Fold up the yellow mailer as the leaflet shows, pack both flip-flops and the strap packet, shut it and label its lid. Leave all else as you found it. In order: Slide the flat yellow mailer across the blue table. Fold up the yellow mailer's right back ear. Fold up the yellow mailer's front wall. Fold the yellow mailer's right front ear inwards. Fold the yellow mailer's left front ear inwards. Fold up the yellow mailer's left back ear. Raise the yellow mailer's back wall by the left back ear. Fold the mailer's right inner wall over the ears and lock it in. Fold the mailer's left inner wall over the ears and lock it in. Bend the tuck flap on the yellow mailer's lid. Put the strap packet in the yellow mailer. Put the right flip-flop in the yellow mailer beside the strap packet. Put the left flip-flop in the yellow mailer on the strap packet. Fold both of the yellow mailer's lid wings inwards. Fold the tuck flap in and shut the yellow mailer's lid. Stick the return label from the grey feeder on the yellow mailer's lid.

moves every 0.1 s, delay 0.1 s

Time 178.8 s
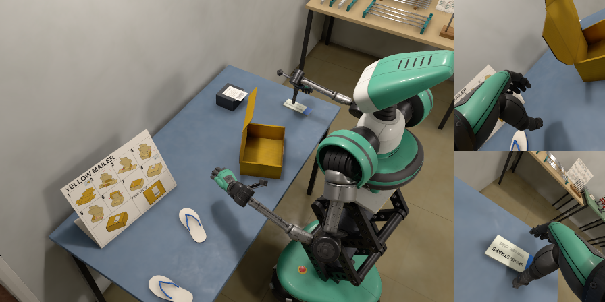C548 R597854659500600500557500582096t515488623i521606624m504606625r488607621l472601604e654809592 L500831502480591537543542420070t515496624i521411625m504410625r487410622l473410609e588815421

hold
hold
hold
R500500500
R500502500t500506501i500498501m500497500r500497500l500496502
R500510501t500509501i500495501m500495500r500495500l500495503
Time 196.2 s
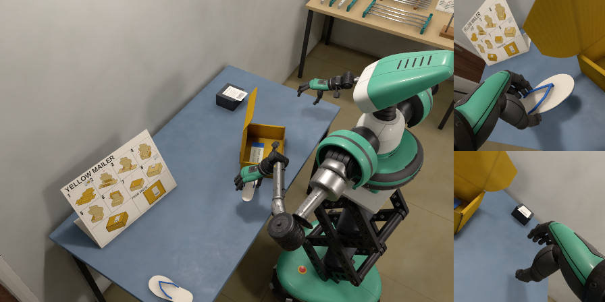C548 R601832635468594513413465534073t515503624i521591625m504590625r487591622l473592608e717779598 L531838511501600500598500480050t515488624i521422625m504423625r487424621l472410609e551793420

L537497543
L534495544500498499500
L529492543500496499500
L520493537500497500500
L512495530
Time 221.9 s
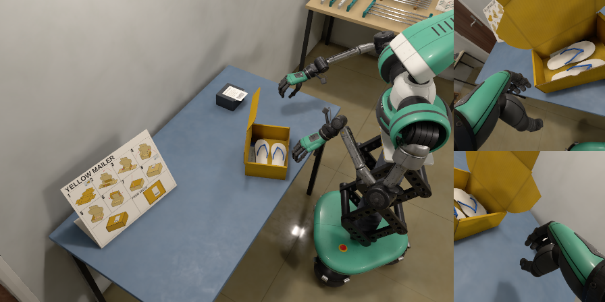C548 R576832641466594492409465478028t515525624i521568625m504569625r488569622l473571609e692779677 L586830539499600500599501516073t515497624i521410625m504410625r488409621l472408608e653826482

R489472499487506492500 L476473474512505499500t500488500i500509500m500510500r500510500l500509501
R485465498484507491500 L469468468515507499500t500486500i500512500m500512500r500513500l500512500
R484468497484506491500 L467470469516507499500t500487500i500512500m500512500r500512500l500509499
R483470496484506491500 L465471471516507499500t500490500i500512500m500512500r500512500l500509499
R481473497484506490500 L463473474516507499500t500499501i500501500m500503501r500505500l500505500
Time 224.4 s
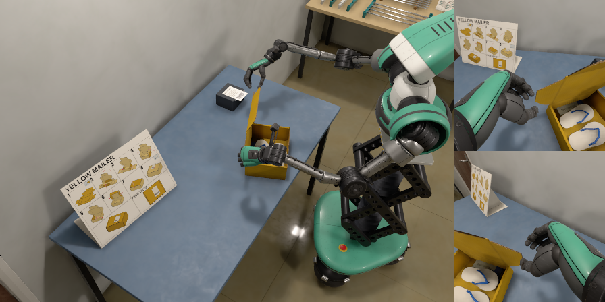C548 R534807628492578438401503516028t515525624i521569625m504569625r488569622l473571609e644790656 L531805516512583555599495486019t515471624i521436625m504437625r488436621l472435609e623810481

L542527522485503494500t499497500i500504500m500504500r500504500l500505500
L535530530485504494500t499497500i500504500m500504500r500504500l500505500
L529531535485504494500t500497500i500504500m500504500r500504500l500505500
L524530540485503495500t500497500i500505500m500504500r500504500l500505500
L521528543485503495500t500497500i500505500m500505500r500504500l500504500
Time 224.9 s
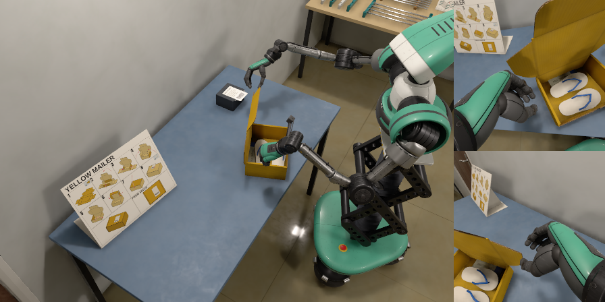C548 R534807628492578438401503516028t515525624i521569625m504569625r488569622l473571609e644790656 L552823532524593527597479484007t515466624i521444625m504444625r488443621l472444609e630816484

L517526547485503495500t500497500i500505500m500505500r500504500
L514523550486503495500t500496500i500504500m500504500r500504500e484491521
L512520552486503495500i500503500r500503500e475482518
L511520551486503495500t500496500e471476519
L509527545490502497500t500496500e477479517
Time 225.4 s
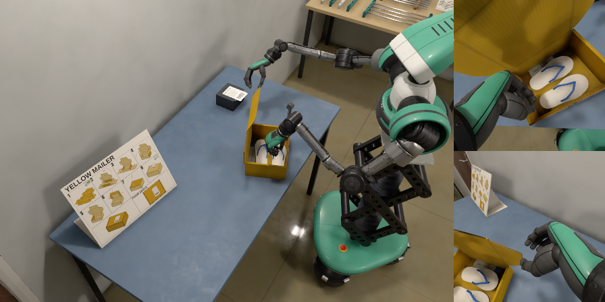C548 R534807628492578438401503516028t515525624i521569625m504569625r488569622l473571609e644790656 L559834555534594503593467486000t515462624i521449626m504449625r488448621l472447609e620809495

L507535536494501499500t500496500e486486512
L506540522t500499500i500502499e497497508
L503541510t501494498i499505498m500502499e505505505
L502536503t501489496i499507497m500503499e507508502
L501529501t501490496
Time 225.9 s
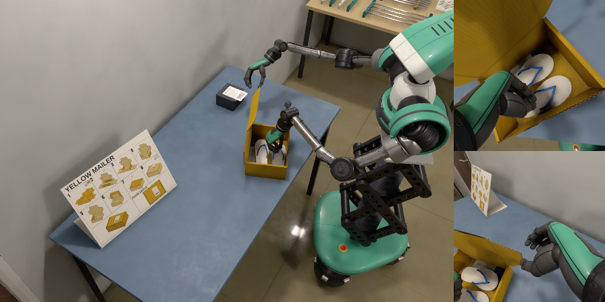C548 R534807628492578438401503516028t515525624i521569625m504569625r488569622l473571609e644790656 L561855567536593494592463488000t515459624i521449625m504450625r488449621l472447609e618807499

L500523500t501497499i500503499m500501500
L499517500
L497509501
L495503501t500498499i500503499
L494501501m500499500
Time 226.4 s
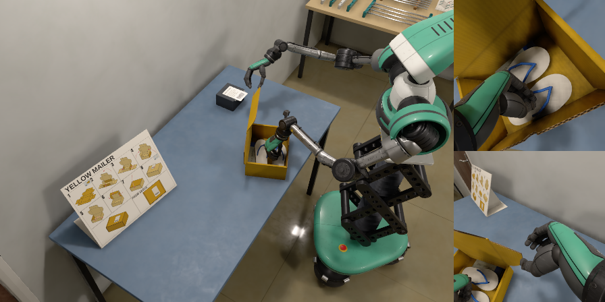C548 R534807628492578438401503516028t515525624i521569625m504569625r488569622l473571609e644790656 L560863568536593495592464488000t515459624i521449625m504452625r488449621l472447609e619808501

L493500501t501497499
hold
hold
L500500500
hold
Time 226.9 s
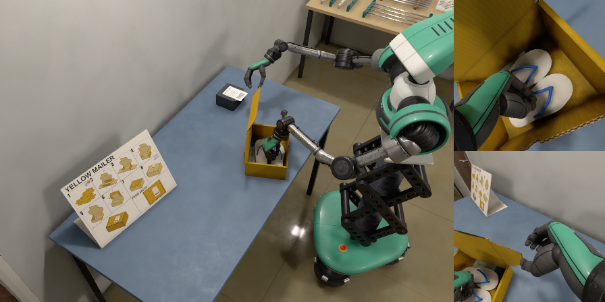C548 R534807628492578438401503516028t515525624i521569625m504569625r488569622l473571609e644790656 L558863568536593495592464488000t515460624i521450625m504451624r488449621l472447609e619808502

L500499500
L502491499t500501500i500497500m500495501r499496501l500496501
L503480499t500509501i500489501m500490501r500492500l499489501
L501470497500500499500t500514500i500486500m500482501r500483501l500489500
L498462496t500513500i500488500m500486500r500487500l500489499
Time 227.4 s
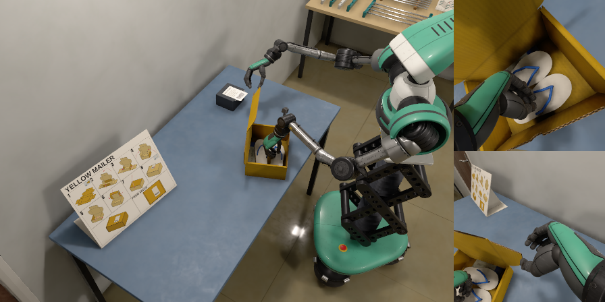C548 R534807628492578438401503516028t515525624i521569625m504569625r488569622l473571609e644790656 L559855568536593495592464488012t515467624i521440626m504441625r488440622l472438610e618807500

L496456491i500491500m500491500r500492500l501493499e489488492
L494454485501500500500l500494500e485482482
L494461472505499502500l500497500e492488467
L494469460509499503500e503498455
L495476452512498503500
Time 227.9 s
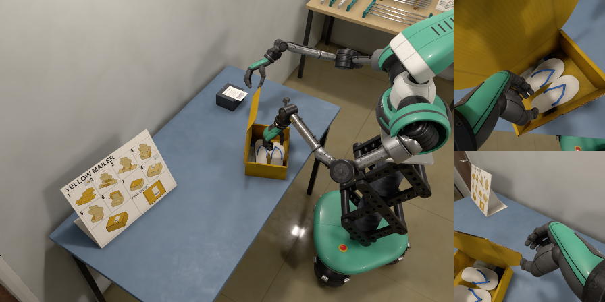C548 R534807628492578438401503516028t515525624i521569625m504569625r488569622l473571609e644790656 L556834557533594502593467486028t515475624i521432626m504432625r488432622l472429609e614802487

L494478450513498504500
L492478451513497504500
L489476453514497504500
L486475455514498504500
L483475457515498505500
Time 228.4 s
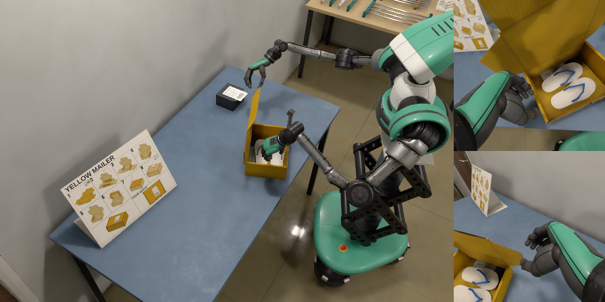C548 R534807628492578438401503516028t515525624i521569625m504569625r488569622l473571609e644790656 L552822532525593527596479484028t515475624i521432626m504432625r488432622l472429609e625802464

L478474461516497505500
L474472466516497505500
L468472474516497505500
L462473481515497505500
L457478489512497504500
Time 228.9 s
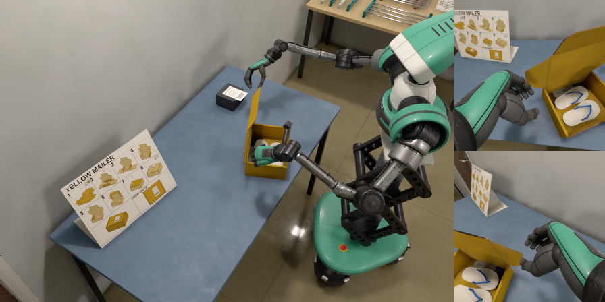C548 R534807628492578438401503516028t515525624i521569625m504569625r488569622l473571609e644790656 L536806517514583553599494484028t515475624i521432626m504432625r488432622l472429609e626800459

L455485497509497503500
L460501508505498502500
L469513516
L484512514
L495505506
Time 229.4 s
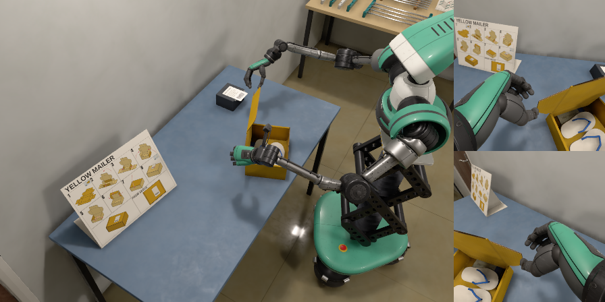C548 R534807628492578438401503516028t515525624i521569625m504569625r488569622l473571609e644790656 L518806520510579561599498486028t515475624i521432626m504432625r488432622l472429609e616796470

hold
hold
hold
hold
R499509493t500504500i500496500m500495500r500494500l500495500 L502510508t500495500i500507500m500505500r500506500l500505500
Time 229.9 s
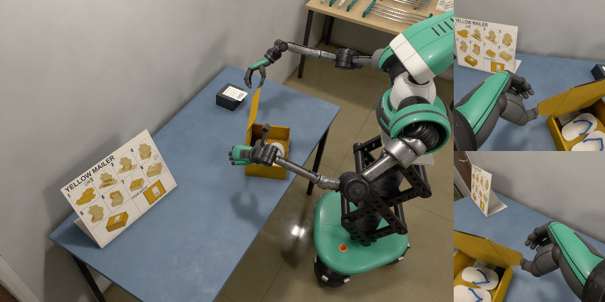C548 R534807628492578438401503516028t515525624i521569625m504569625r488569622l473571609e644790656 L518806520509579561599498487028t515475624i521432626m504432625r488432622l472429609e616796470

R498518486 L503519515
R498522483i500496500m500495500r500494500l500495500 L504522517i500507499m500505499r500506500l500505500
R498519484500500501500t500503500i500496500m500495500r500494500l500494500 L503519515t500496500i500507499m500505499r500506500l500505500
R499518486t500503500i500496500m500495500r500494500 L503517514i500506500m500505500r500506500l500505500
R499515488i500496500m500495500r500494500l500494500 L503514513501501500500t500496500r500506499l500505500
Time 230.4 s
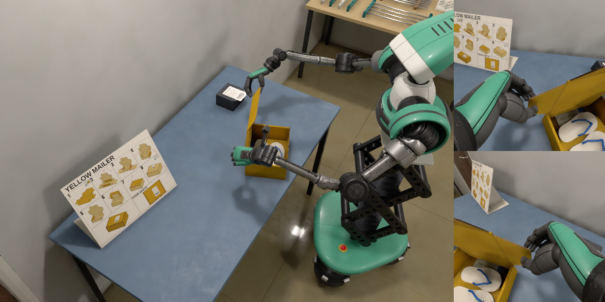C548 R533817620492578438401502516015t516531624i521561625m504560625r488558622l473561610e644795653 L519817528510579561599498487011t515468624i521443626m504440625r488442622l472438609e618800473

R500509493t500503500i500496500m500495500r500494500l500494500 L502509507t500496500i500505500m500504500r500506499l500505500
Rt499503500i500496500m500495500r500494500l500494500 L500503502500500500500t500496500i500506500m500505500r500506500l500505500
Rt499504500i500496500m500495500r500495500l500494500 Lt500496500m500505500l500505500
R501499501500501500500t500504500i500496500m500495500 L501499500500499500500t500496500m500505500l501505500
R503499500500508500500t500504500i500495500m500496500 L502500500500497500500t500499500i499503499m500500499l501505500
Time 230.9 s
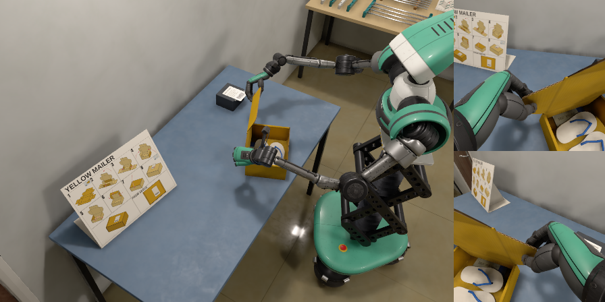C548 R533819619492578439401502516004t515535624i521556625m504553626r487552622l473553610e644796652 L519819529510579561599498487002t515464625i522448626m504447625r487448622l472445609e618801474

R506499499501514500500t500504500i500495500r500499499 L503500500500494500500t501488496i499508497m500501499r500503499l500506500
R509500498501517500500t500501500i500499500r500498499l500498500 L504500500500492500500t503477490i498514494m500504497r501504498
R509500497500518500500t501512496i499496498m500496498r501496498l500497500e514504507 L504499500500492500500t504470486i498517492m500506497r501505498
R509500496500519500500t503523490i499491495m500493496r501495498 L503499499500492500500r501506497
R508500495500518499500t504530486i499487494m501491495r501494497 L503499499500492500500i499518492m501506498
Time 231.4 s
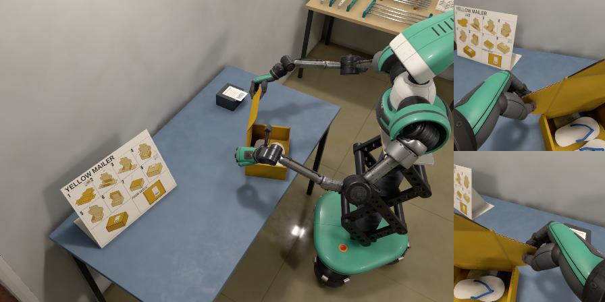C548 R536819618474579445410501545000t515538624i521551624m504552626r487553622l473550610e652799656 L521819529502579562600498499000t515462624i521450626m504448624r487448622l472451609e622804472

R509499494500518499500m501491495 L503500500500492500500
R509499494500519500500m501490495r501493497l500499500 L503499500500492500500
R509499493500519500500i498488494 L503499500500492500500e505503496
R508500492500518499500 L504499501500492500500
R508500491500518499500 L504500501499492500500
